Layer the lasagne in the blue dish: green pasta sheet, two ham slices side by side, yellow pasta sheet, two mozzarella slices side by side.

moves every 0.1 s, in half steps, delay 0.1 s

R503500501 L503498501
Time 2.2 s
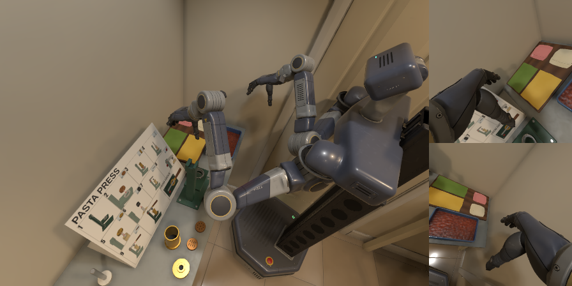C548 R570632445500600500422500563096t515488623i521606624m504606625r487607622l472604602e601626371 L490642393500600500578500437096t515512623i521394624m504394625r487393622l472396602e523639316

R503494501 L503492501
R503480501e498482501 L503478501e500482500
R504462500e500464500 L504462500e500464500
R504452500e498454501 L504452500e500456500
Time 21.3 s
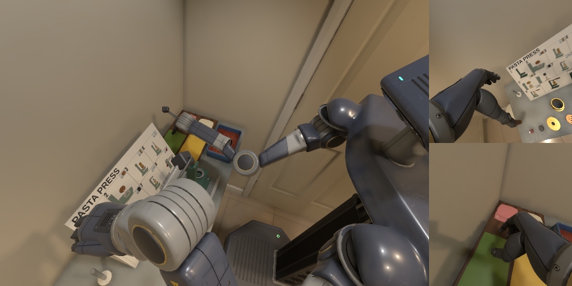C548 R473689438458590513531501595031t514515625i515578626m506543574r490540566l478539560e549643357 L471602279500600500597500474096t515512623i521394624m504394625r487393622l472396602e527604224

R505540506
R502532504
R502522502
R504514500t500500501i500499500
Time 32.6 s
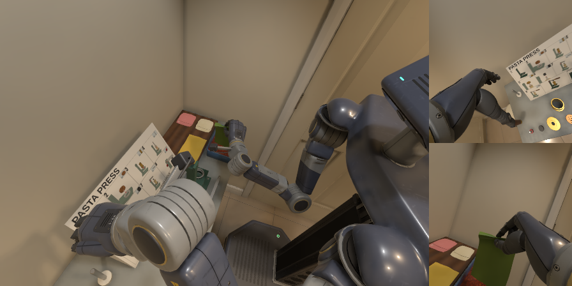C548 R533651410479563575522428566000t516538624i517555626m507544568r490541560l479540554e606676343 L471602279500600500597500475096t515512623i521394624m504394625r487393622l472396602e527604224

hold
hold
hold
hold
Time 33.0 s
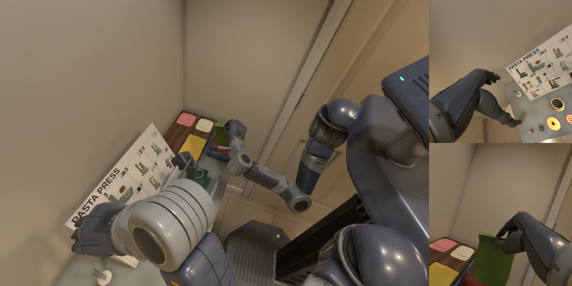C548 R533651410479563575522428566000t516538624i517555626m507544568r490541560l479540554e606676343 L471602279500600500597500475096t515512623i521394624m504394625r487393622l472396602e527604224

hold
R499504494500496500500
R497512486500492500500
R496520484500490500500
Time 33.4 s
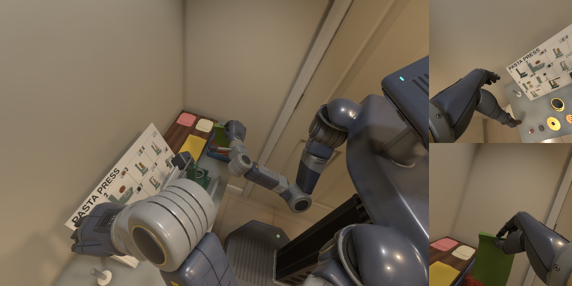C548 R532652409477563575520428567000t516538624i517555626m507544568r490541560l479540554e608677344 L471602279500600500597500475096t515512623i521394624m504394625r487393622l472396602e527604224

R494528483500488500500
R494530483500488500500
R497530486498490500500
R502528496498490500500e520512554
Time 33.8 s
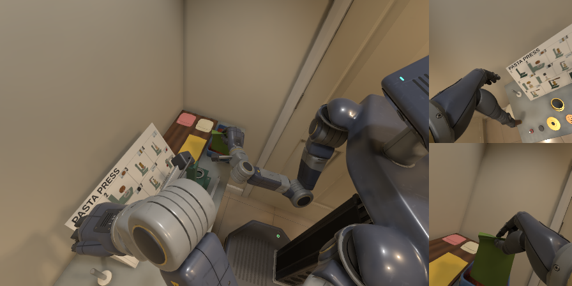C548 R530658405471563572514428568000t516538624i517555626m507544568r490541560l479540554e613679352 L471602279500600500597500475096t515512623i521394624m504394625r487393622l472396602e527604224

R505526506500490500500e520514570
R510520519500494500500e515510567
R513514529496498500500e510506555
R516514540486500502500e507504544
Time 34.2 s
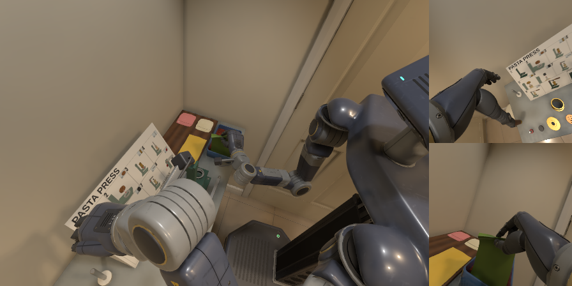C548 R531663408467563570511429569000t516538624i517555626m507544568r490541560l479540554e617682367 L471602279500600500597500475096t515512623i521394624m504394625r487393622l472396602e527604224

R520516552474500503500e508502533
R523520560466500506500
R525528566464500506500
R525538568466500506500
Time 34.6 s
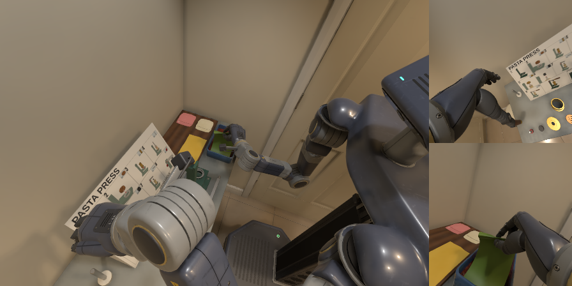C548 R535669420465576554513446583000t516538624i517554626m507544568r490541560l479540554e620682376 L471602279500600500597500475096t515512623i521394624m504394625r487393622l472396602e527604224

R525548566466500506500
R525556562464500506500t500506498i501494498
R522562556464500506500
R519560548464500506500t500507498i501493498m500500499r500501499l500500499
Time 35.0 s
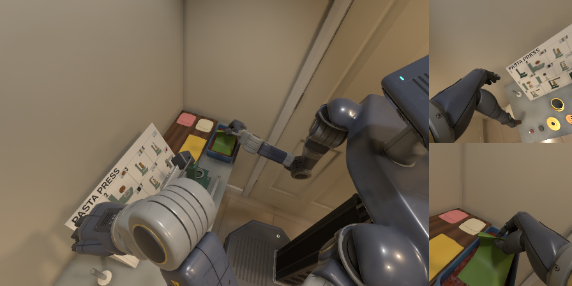C548 R540681433461586533515470594000t516538624i517554626m507544568r490541560l479540554e627680385 L471602280500600500597500475096t515512623i521394624m504394625r487393622l472396602e527604224

R518556540464500504500t500508498m500500498r500501498l500501499
R513546531464500504500l500501498e496504484
R508538521466500506500i501493497m500500498e491502493
R505520512478500504500i501492497
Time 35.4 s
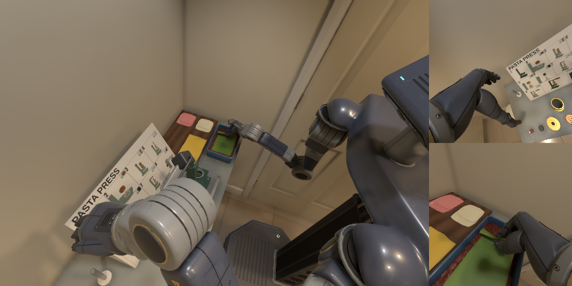C548 R542692440458590509516497599000t515537625i517554626m507544566r490542558l478541553e628680383 L471602279500600500597500475096t515512623i521394624m504394625r487393622l472396602e527604224

R504506504t500507498i500494498
Rt500506498i500495498m500500501r500500501l500500501
Rm500500502l500499502
Rr500499502
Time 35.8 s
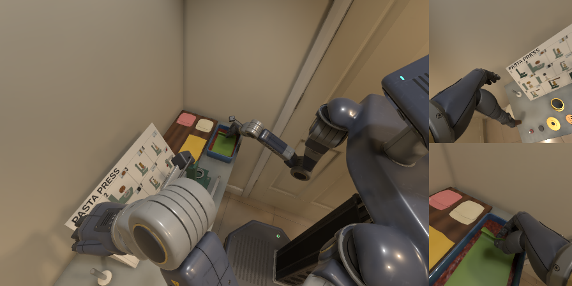C548 R543693440457590507516500599000t515538624i516554625m507544567r490542559l478540554e627680383 L471602279500600500597500475096t515512623i521394624m504394625r487393622l472396602e527604224

Ri501495499m500500502
R502498500t501505499
R502492500t500501499i500499499m500500502r500500502l501500502
R502484500t500496500i499506500m500499505r500499503l501499503
R502476498t500492500i499510500m499500506r500498504l501498503
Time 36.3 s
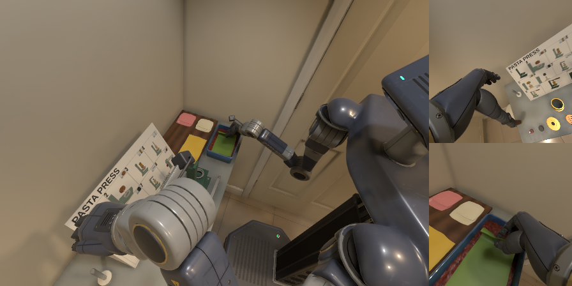C548 R542691440457590507516500599000t515537624i516555625m507544570r490541562l479540556e626680383 L471602280500600500597500475096t515512623i521394624m504394625r487393622l472396602e527604224

R502472496t500492500m500500502l500499503
R501474492m500500502r500500502
R499482492
R499492494r500501501
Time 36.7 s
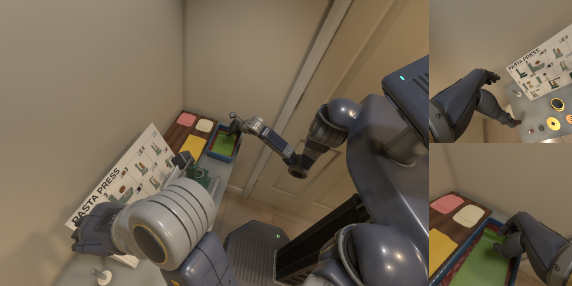C548 R542686439457590507516500599009t515529624i515564626m507543574r490540565l479539559e625680386 L471602280499600500597500475096t515512623i521394624m504394625r487393622l472396602e527604224

hold
hold
hold
R504510502
R504520502
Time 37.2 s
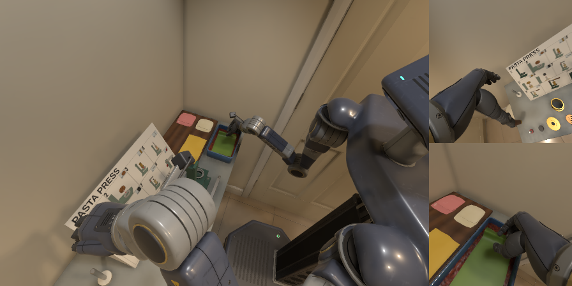C548 R542686438457590507516500599009t515529624i515564626m506543574r490540566l479539559e625680385 L471602280500600500597500475096t515512623i521394624m504394625r487393622l472396602e527604224

R502526502
R502528502
R502526500
R502520500
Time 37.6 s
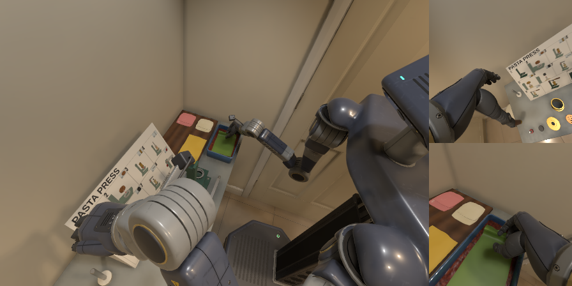C548 R542692439457590507516500599009t515529624i515564626m506543574r490540566l479539559e626680381 L471602279500600500597500475096t515512623i521394624m504394625r487393622l472396602e527604224

R504512500
hold
hold
hold
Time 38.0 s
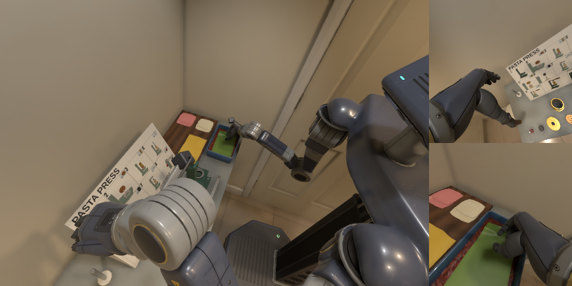C548 R542694439457590507516500599009t515529624i515564626m506543574r490540566l479539559e627680381 L471602280499600500597500475096t515512623i521394624m504394625r487393622l472396602e527604224

hold
hold
hold
R502500498
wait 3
R502488500
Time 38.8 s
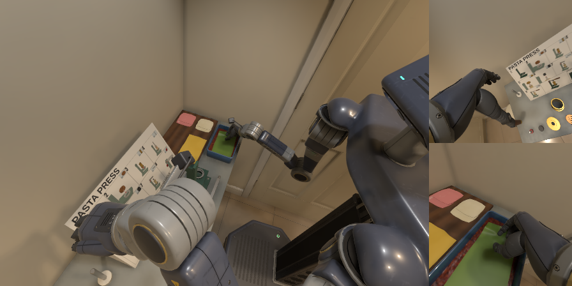C548 R542694438457590507516500599009t515529624i515564626m506543574r490540566l479539559e627680382 L471602279500600500597500475096t515512623i521394624m504394625r487393622l472396602e527604224

R500478498
R498468496e478504504
R498460496e491496543
R498470498
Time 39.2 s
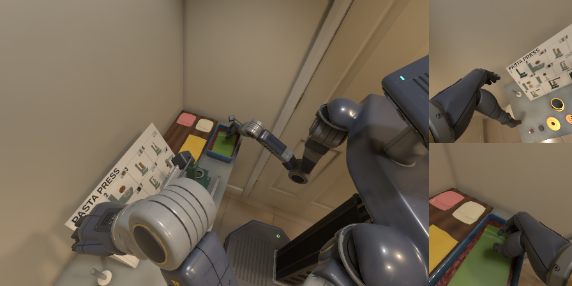C548 R541688438457590507516500599009t515529624i515564626m506543574r490540566l479539559e623680383 L471602279500600500597500475096t515512623i521394624m504394625r487393622l472396602e527604224

R500488500
hold
hold
hold
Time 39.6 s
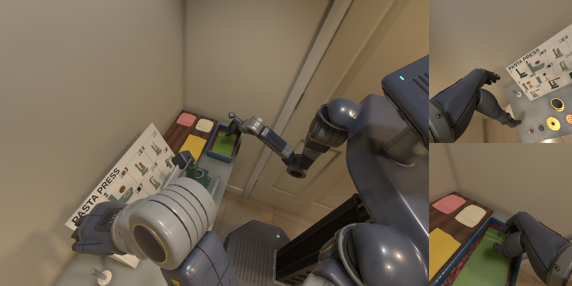C548 R541686438457590507516500599009t515529624i515564626m506543574r490540566l479539559e623680386 L471602280499600500597500475096t515512623i521394624m504394625r487393622l472396602e527604224

R504502498
R508506495500500498500
R511510491498500496500
R515514486495500494500
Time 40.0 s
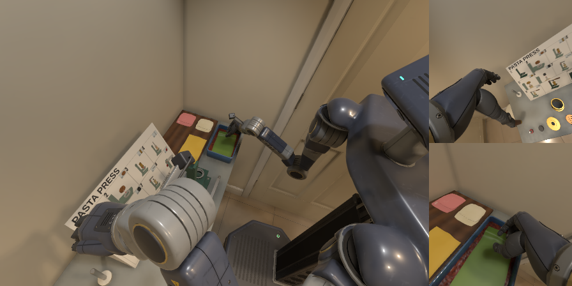C548 R542687437459591506516501599009t515529624i515564626m506543574r490540566l479539559e623680383 L471602280500600500597500475096t515512623i521394624m504394625r487393622l472396602e527604224

R514514482495500494500
R512510479496498496500e489506453
R510506477496498496500e478506444
R504496479e468504445
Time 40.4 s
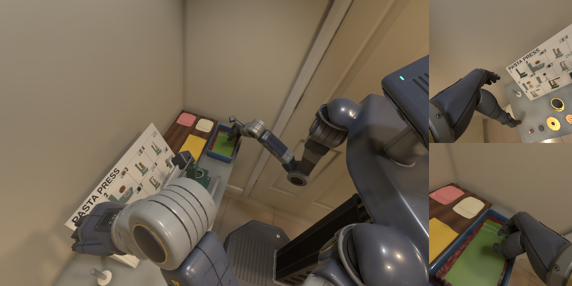C548 R544689432462592502515504599009t515529624i515564626m506543574r490540566l479539559e621682374 L471602279500600500597500475096t515512623i521394624m504394625r487393622l472396602e527604224

R496486484e460502450
R491476493500500502500e453498457
R488470499500500504500e450496463
R489464507503500506500e449496473
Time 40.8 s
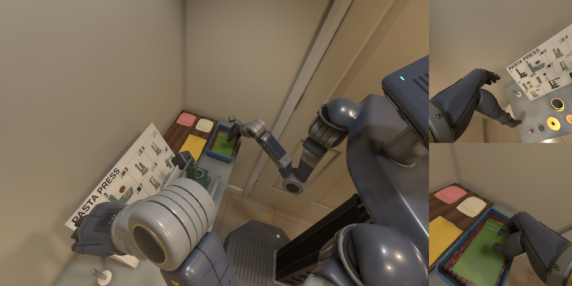C548 R542684430461592502515504599009t515529624i515564626m506543574r490540566l479539559e611681365 L471602279500600500597500474096t515512623i521394624m504394625r487393622l472396602e527604224

R491462509505500506500e452496483
R493464511505502506500e459496490
R495472513504502504500e469496495
R497482508
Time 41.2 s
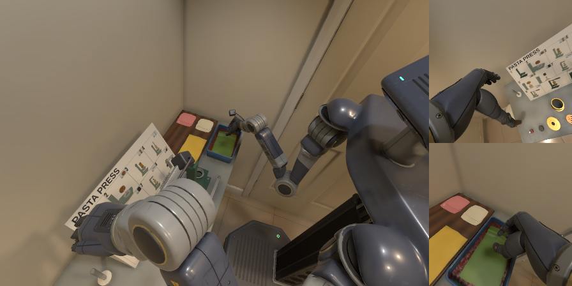C548 R540677433458590506516501599009t515529624i515564626m506543574r490540566l479539559e602681362 L471602279500600500597500475096t515512623i521394624m504394625r487393622l472396602e527604224

R500492504502500502500
hold
hold
R498500502500498500500
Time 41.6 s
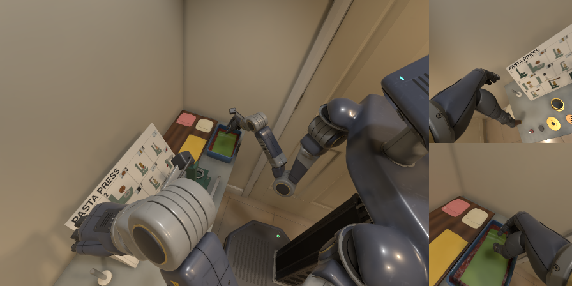C548 R540676433457590507516500599009t515529624i515564626m506543574r490540566l479539559e602681362 L471602279499600500597500475096t515512623i521394624m504394625r487393622l472396602e527604224

R486502516502488496500t500491500i499509500
R471504527505478491500t500483500i499517500
R462504536507474489500t500477500i500524500
R456504539509470489500t500474500i500526499
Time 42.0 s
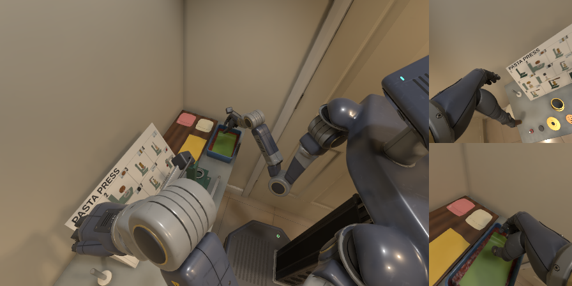C548 R534677438462592503502497600033t515514624i515581626m506543574r490540566l479539559e593678361 L471602279499600500597500475096t515512623i521394624m504394625r487393622l472396602e527604224

R456504541509468489500i500518500
R458504541509468489500t500487499i500512499
R456504539509468489500t500494500
R456504539509468487500
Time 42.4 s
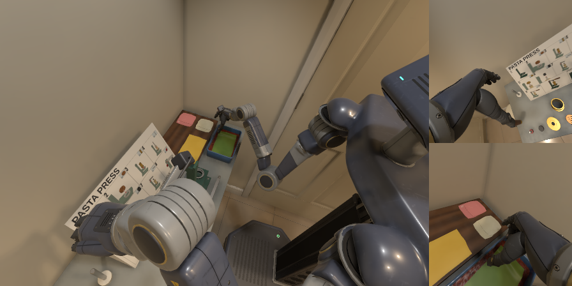C548 R524678447470595501476492597064t515493624i515601625m506543574r490540566l479539559e581674366 L471602279499600500597500475096t515512623i521394624m504394625r487393622l472396602e527604224

R456504539507470487500
R456504539507470489500i500501500
R456504537509468489500
R458504537509468489500
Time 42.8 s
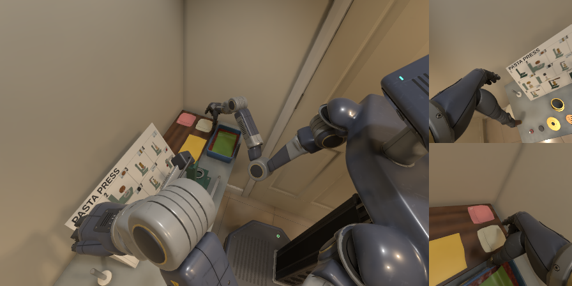C548 R515679454478598500456491589065t515492624i515601625m506543574r490540566l479539559e573670371 L471602279499600500597500475096t515512623i521394624m504394625r487393622l472396602e527604224

R458504537509468489500
R456504539509468489500
R456506539507470489500
R456508537507470489500
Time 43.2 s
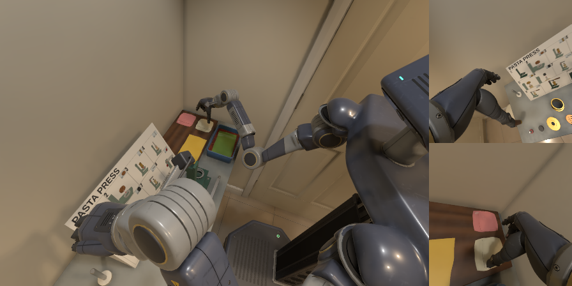C548 R504680464489599502432491573065t515492624i515601625m506543574r490540566l479539559e564662384 L471602279499600500597500475096t515512623i521394624m504394625r487393622l472396602e527604224

R458510537509468489500
R457514535509468489500
R459518535509470489500
R459524533507470491500
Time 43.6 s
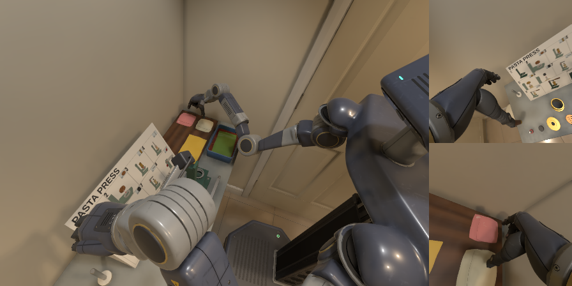C548 R495684472497600506416495554065t515492624i515601625m506543574r490540566l479539559e560654395 L471602280499600500597500475096t515512623i521394624m504394625r487393622l472396602e527604224

R461528530507468491500
R465530526507470489500
R474526521507476491500
R483520514506484495500
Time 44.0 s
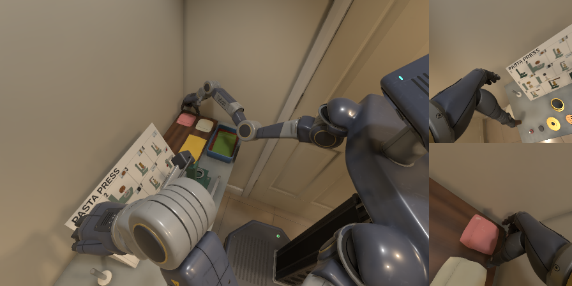C548 R487689478503599510407499536065t515492624i515601625m506543574r490540566l479539559e558647404 L471602280499600500597500475096t515512623i521394624m504394625r487393622l472396602e527604224

R492510505502492498500
R498502500
hold
hold
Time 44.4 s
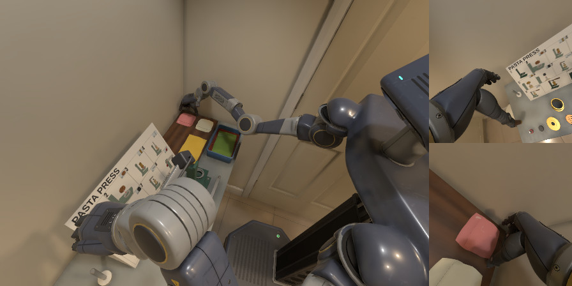C548 R486692480505599512405501531065t515492624i515601625m506543574r490540566l479539559e558642409 L471602280499600500597500475096t515512623i521394624m504394625r487393622l472396602e527604224

R502512498502500502500
R502524496
R502526496
R502518500
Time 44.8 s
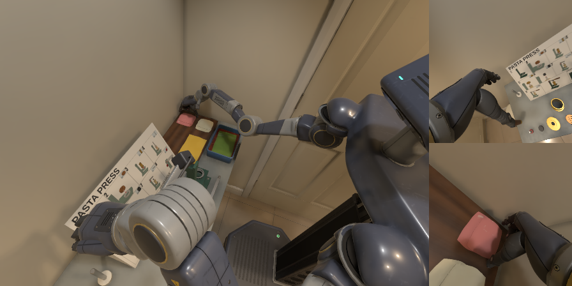C548 R486695479504599513405500531065t515492624i515601625m506543574r490540566l479539559e559644408 L471602280499600500597500475096t515512623i521394624m504394625r487393622l472396602e527604224

R504510500
hold
hold
hold
hold
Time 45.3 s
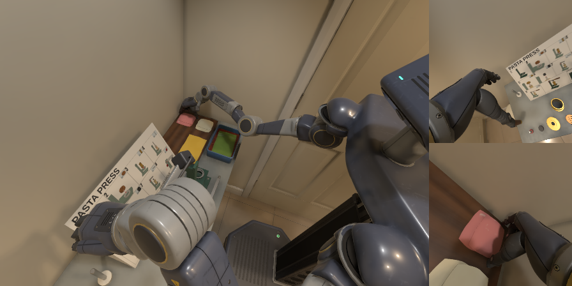C548 R486697480504599513405500531065t515492624i515601625m506543574r490540566l479539559e559644409 L471602280499600500597500475096t515512623i521394624m504394625r487393622l472396602e527604224

R502496498t500508500i500492500
R502496496t500512500i500488500
Rt500511500i500489500
Rt500510500i500489500
Rt500512500i500488500
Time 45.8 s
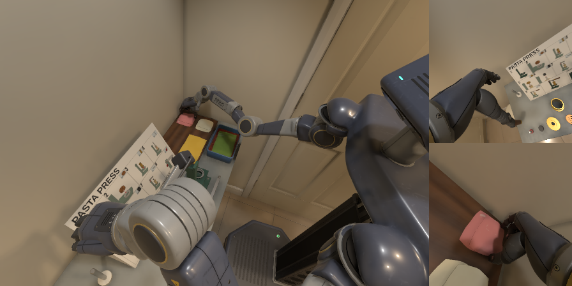C548 R486697479504599513405500531045t515505625i515587626m506543574r490540566l479539559e559644408 L471602280500600500597500475096t515512623i521394624m504394625r487393622l472396602e527604224

Rt500511500i500489500
Rt500510500i500488500
R502500500t500502500i500495500
R502498502t501502500i501494500
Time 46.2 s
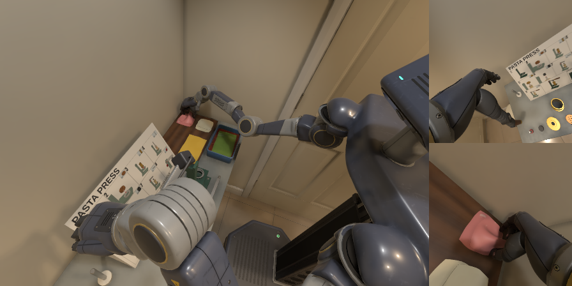C548 R485697479504599513405500531028t514515625i515575626m506543574r490540566l479539559e559644408 L471602280499600500597500475096t515512623i521394624m504394625r487393622l472396602e527604224

Rt501503500i501494500
Rt500504500i500494500
Rt500505500i500494500
Rt500505500i500494500
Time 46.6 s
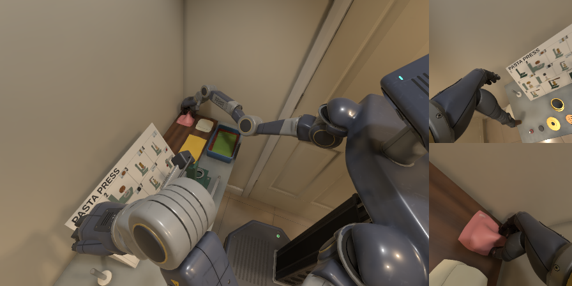C548 R486697480504599513405500531022t515519625i515569626m506543574r490540566l479539559e559644409 L471602280500600500597500475096t515512623i521394624m504394625r487393622l472396602e527604224

Rt500506500i500493500
Rt500505500i501493500
Rt500506500i501492500
Rt500506499i501492499
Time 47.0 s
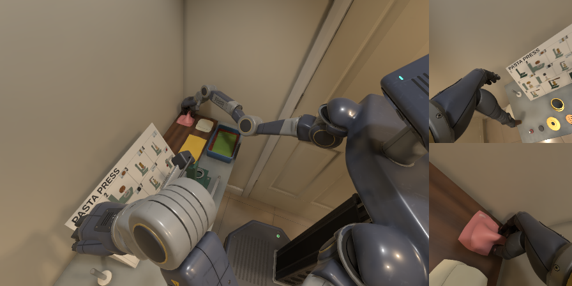C548 R485697480504599513405500531013t515525625i515563626m506543574r490540566l479539559e559644409 L471602280499600500597500475096t515512623i521394624m504394625r487393622l472396602e527604224

Rt500506499i501491499
Rt500505500i501493500
Ri501494500
R504498498t500504500i501492498
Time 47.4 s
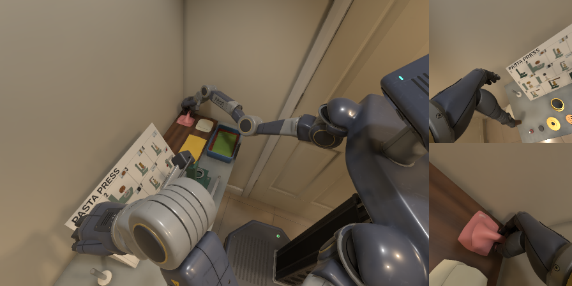C548 R485697480504599513405500531003t515531625i516555627m506543574r490540566l479539559e559644409 L471602280499600500597500475096t515512623i521394624m504394625r487393622l472396602e527604224

R504492498t500505500i501492498
R502482498t500506500
R502464500t500506500
R502446500t500507500
